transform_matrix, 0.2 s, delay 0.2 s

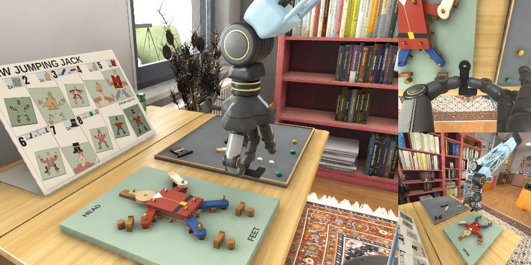R 662 -14 90, -1 -2 -100, -71 -70 2, 12, tips 0 -20 158, 30 116 163, 0 16 160, -30 118 163. Base. Camera 931 579 421, -25 -90 -35, -96 28 -1
matrix: 0.701 -0.713 -0.013 0.662 -0.714 -0.700 -0.015 -0.014 0.002 0.020 -1.000 0.090; gripper: 0.012; thumb: 0.000 -0.020 0.158; index: 0.030 0.116 0.163; middle: 0.000 0.016 0.160; ring: -0.030 0.118 0.163
base: 0.000 0.000 0.000

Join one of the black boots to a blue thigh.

matrix: 0.707 -0.707 -0.004 0.697 -0.707 -0.707 -0.014 0.040 0.007 0.012 -1.000 0.066; gripper: 0.008; thumb: 0.000 -0.019 0.157; middle: 0.000 0.014 0.159; ring: -0.030 0.120 0.161
